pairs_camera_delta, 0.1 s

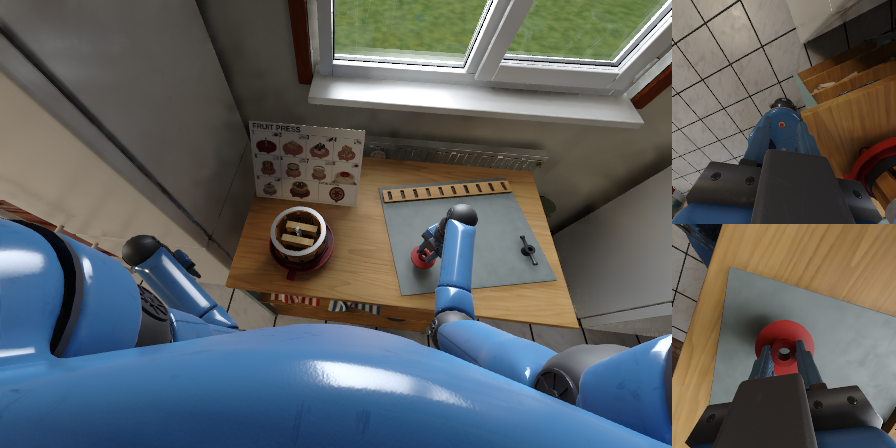R 310 106 900, -17 56 81, -53 -75 40, 33. L -451 170 801, 0 48 88, 67 -65 36, 36. Base. Camera 910, 0 -47 -88

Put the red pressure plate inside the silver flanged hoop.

R: position x=-41 y=-19 z=-24 rotation rx=-0.5 ry=+1.3 rz=+2.4 grip=-33 | L: position x=-1 y=+0 z=+0 rotation rx=+0.0 ry=+0.1 rz=+0.0 | base forward=+0 left=+0 turn_left=+0.0
